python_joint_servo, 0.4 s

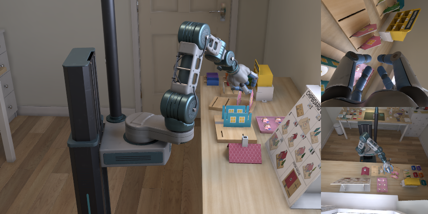R joints 29 -84 15 114 11 6 54, 558 317 164, 55 46 -70, 83 -22 51, 31, tips 0 -25 158, 24 0 158, 0 25 158, -24 0 158. Torso joints 542. Base. Camera 108 -1387 856, 2 91 -42, 100 -3 -2
arm.servo_j([0.503, -1.471, 0.262, 1.988, 0.197, 0.109, 0.948])
arm.gripper.move(0.031)
arm.move_thumb(0.000, -0.025, 0.158)
arm.move_index(0.024, 0.000, 0.158)
arm.move_middle(0.000, 0.025, 0.158)
arm.move_ring(-0.024, 0.000, 0.158)
torso.move(0.542)
base.move(0.000, 0.000, 0.000)

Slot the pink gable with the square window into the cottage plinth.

arm.servo_j([0.438, -1.211, 0.434, 1.697, -0.156, 0.285, 0.657])
arm.move_index(0.025, 0.000, 0.158)
arm.move_ring(-0.025, 0.000, 0.157)
